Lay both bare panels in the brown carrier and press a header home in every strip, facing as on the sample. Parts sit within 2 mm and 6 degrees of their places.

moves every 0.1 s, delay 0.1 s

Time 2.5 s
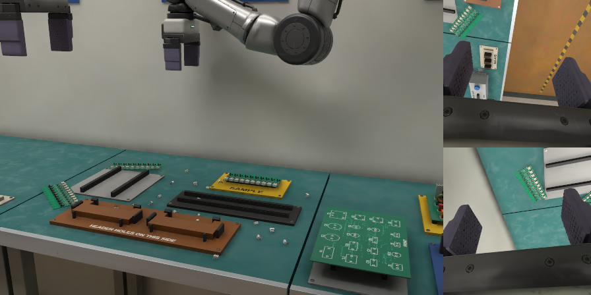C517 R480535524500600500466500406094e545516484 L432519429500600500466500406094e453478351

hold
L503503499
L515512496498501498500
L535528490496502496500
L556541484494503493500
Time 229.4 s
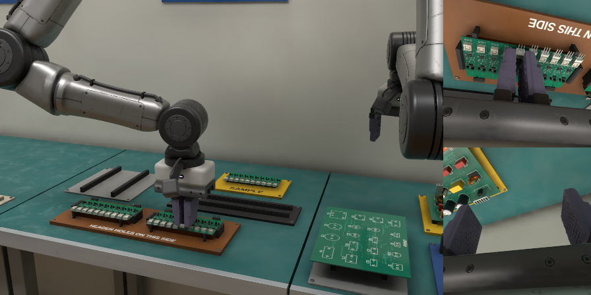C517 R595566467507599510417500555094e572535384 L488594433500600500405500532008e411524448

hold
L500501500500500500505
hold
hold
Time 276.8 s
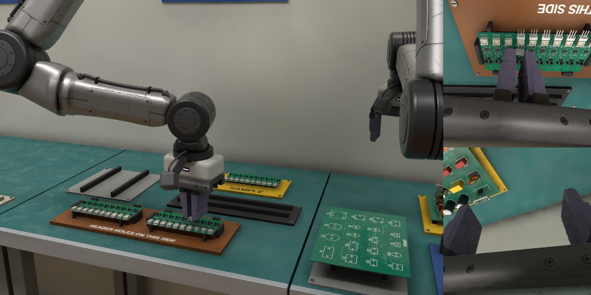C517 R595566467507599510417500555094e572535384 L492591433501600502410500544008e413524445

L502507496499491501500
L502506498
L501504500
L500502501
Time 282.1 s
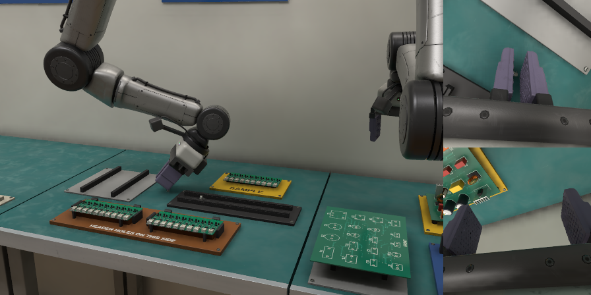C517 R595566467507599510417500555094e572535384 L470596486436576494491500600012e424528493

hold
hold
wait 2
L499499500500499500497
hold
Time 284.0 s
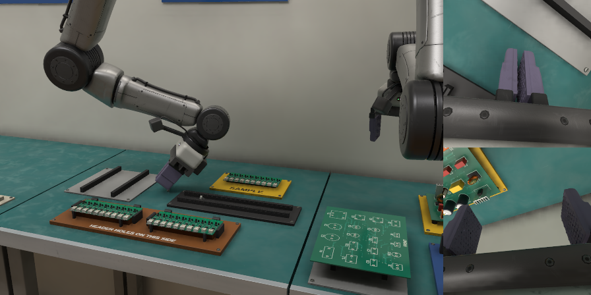C517 R595566467507599510417500555094e572535384 L470596486436577493490500600005e424528493

hold
L500501499504494491500
L499501497507487483500
L496501497507484480500
L497502497507484479500
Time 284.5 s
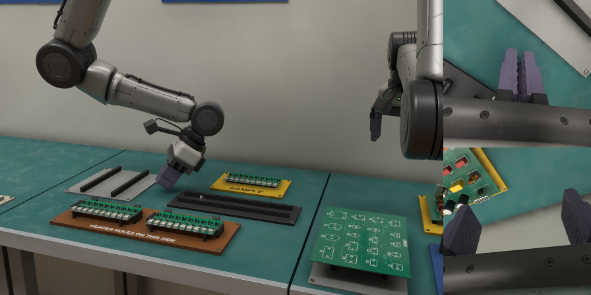C517 R595566467507599510417500555094e573535384 L470596486447584492481497598005e419526491

L499503497508484479500
L500504496508483479500
L500504496507484479500
L500504497507485481500
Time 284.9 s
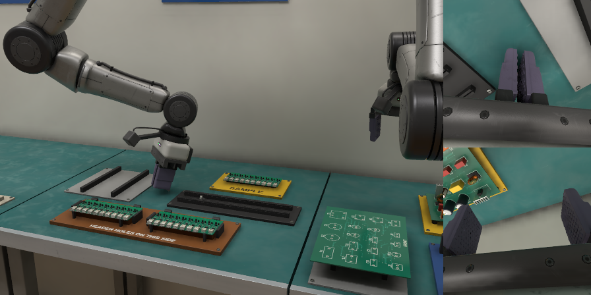C517 R595566467507599510417500555094e573535384 L469598484477597493456496590005e406517486

L498503497504491488500
L497503497
L496502498
L496502497500500500500
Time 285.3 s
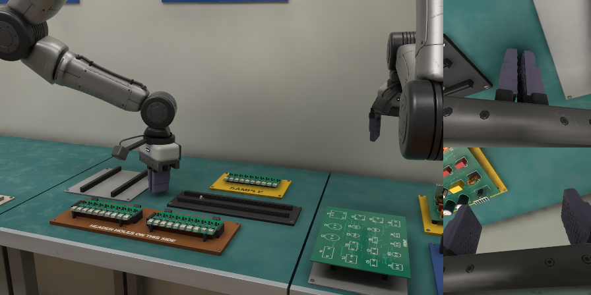C517 R595566467507599510417500555094e573535384 L468599483496600497443500582005e399512482

L496503497
L496503497
L497502498
L498502498
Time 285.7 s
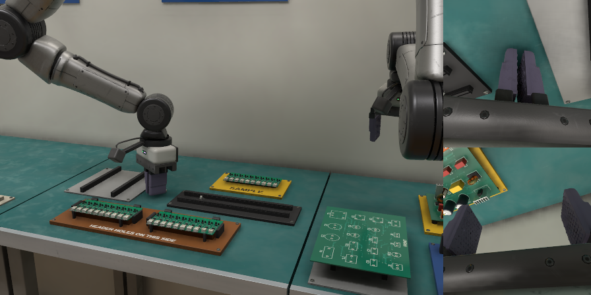C517 R595566467507599510417500555094e572535384 L466600482496600497443500582006e398511481

hold
L499500500500500500514
L500500500
hold
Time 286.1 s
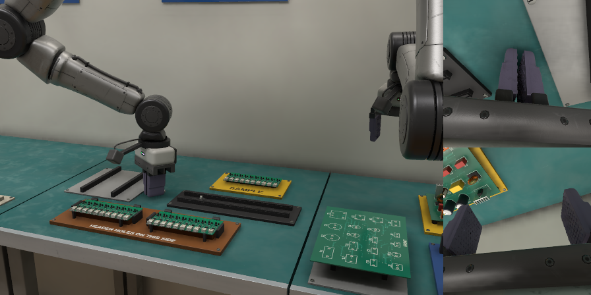C517 R595566467507599510417500555094e572535384 L466600482496600497443500582005e398511481

hold
hold
hold
hold
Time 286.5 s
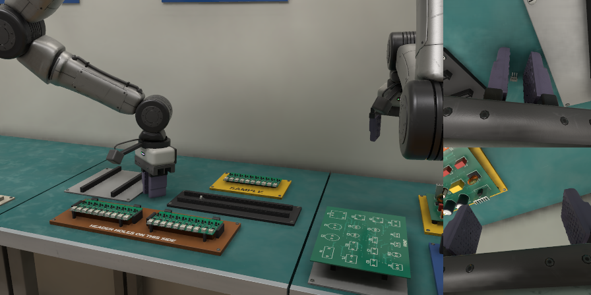C517 R595566467507599510417500555094e572535384 L466600481496600497443500582019e398511481

hold
L500496500
L501492501502500498497
L504489504506500492500
L508489506509499486500
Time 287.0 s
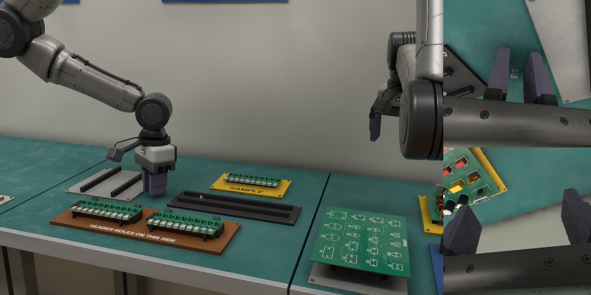C517 R595566467507599510417500555094e573535384 L466599482497600499443500582020e397510481

L512492508513499480497
L514495510516499477500
L512498507513500481500
L508500505509500487500e497497491
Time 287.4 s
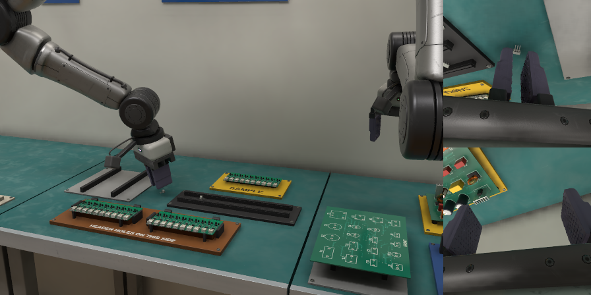C517 R595566467507599510417500555094e572535384 L471595485524596517442500581014e392505477

L505503503505500493500
L502504501502500497500
L500503500
hold
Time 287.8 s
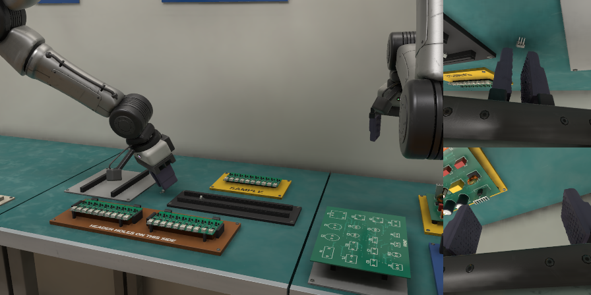C517 R595566467507599510417500555094e572535384 L473596487535590525442500582014e392504474

hold
hold
L501503500
L501505501500501500500
L501505501
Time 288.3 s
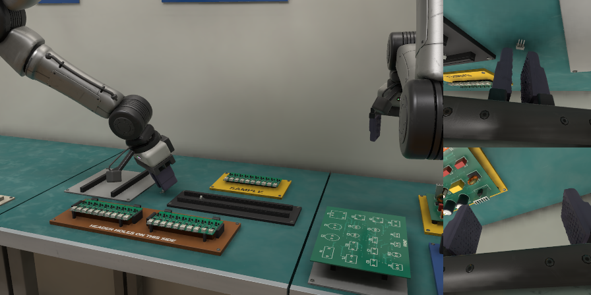C517 R595566467507599510417500555094e572535384 L473597487535590525442500582014e392505474

L500504501
L500502500
hold
L500500500500500500497
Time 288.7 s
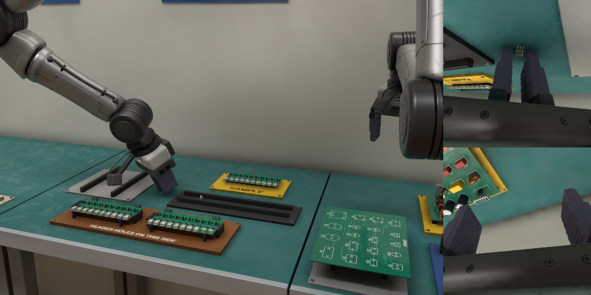C517 R595566467507599510417500555094e572535384 L473598487536590525443500582014e393506474

hold
hold
hold
L500500500500500500497
hold
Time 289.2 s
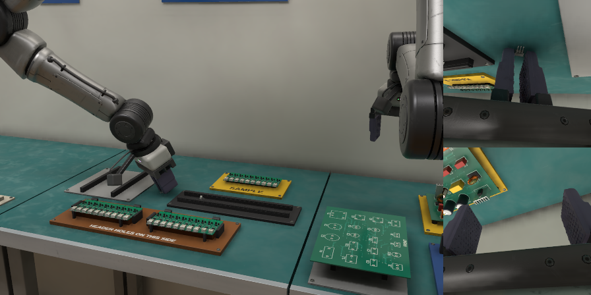C517 R595566467507599510417500555094e572535384 L473598487536590525443500582008e393506474

hold
hold
hold
hold
L500500500500500500506
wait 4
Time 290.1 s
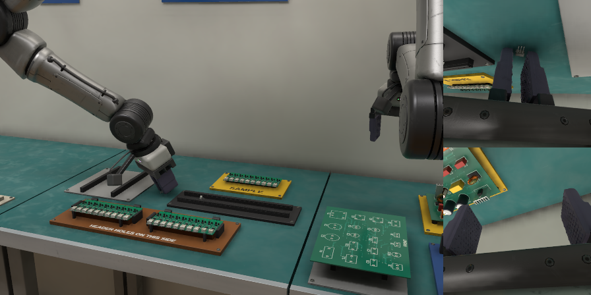C517 R595566467507599510417500555094e572535384 L473598487536590525443500582014e393506474

hold
L500499500
L500499500500500500497
hold
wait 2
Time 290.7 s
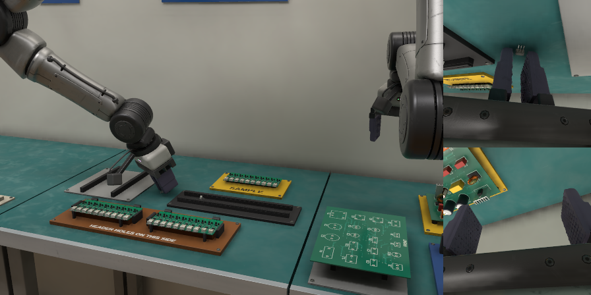C517 R595566467507599510417500555094e572535384 L473598487536590525443500582014e393505474

L500500500500500500497
hold
L500500500500500500497
hold
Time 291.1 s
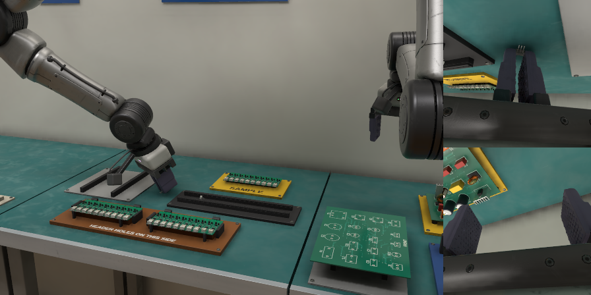C517 R595566467507599510417500555094e572535384 L473598487536590525443500582008e393505474

hold
hold
L500497500
L500493499
L501487497500499501500
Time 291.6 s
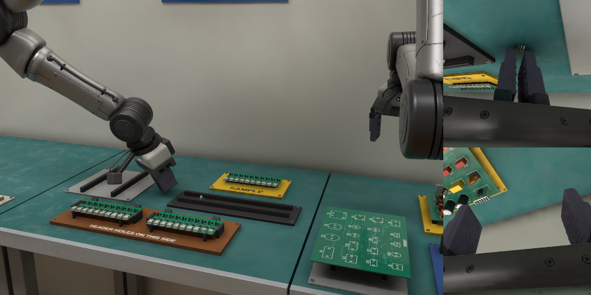C517 R595566467507599510417500555094e572535384 L473598487536590525443500582007e393505474

L503483492499497502500
L509482478497493504500
L515485463495488506500
L521492450493484508500
